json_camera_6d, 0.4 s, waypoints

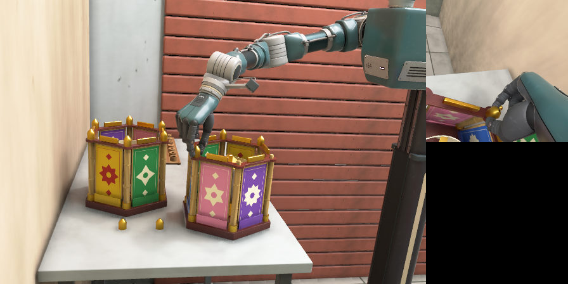R -42 21 1039, -9 95 29, -61 17 -77, 6, tips 16 32 124, 16 61 125, 7 45 63, -10 43 56, -22 42 51. Base. Camera 514, 7 -96 -28
{"arm": {"position": [-0.042, 0.021, 1.039], "rotation": [0.787, 0.245, -0.566, -0.610, 0.173, -0.773], "gripper": 0.006, "thumb": [0.016, 0.032, 0.124], "index": [0.016, 0.061, 0.125], "middle": [0.007, 0.045, 0.063], "ring": [-0.010, 0.043, 0.056], "little": [-0.022, 0.042, 0.051]}, "base": [0.000, 0.000, 0.000]}

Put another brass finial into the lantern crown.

{"arm": {"position": [-0.042, 0.021, 1.039], "rotation": [0.787, 0.239, -0.568, -0.610, 0.170, -0.774], "gripper": 0.009, "thumb": [0.016, 0.029, 0.124], "index": [0.016, 0.064, 0.125], "middle": [0.007, 0.045, 0.063], "ring": [-0.010, 0.043, 0.056], "little": [-0.021, 0.041, 0.052]}, "base": [0.001, 0.000, 0.001]}
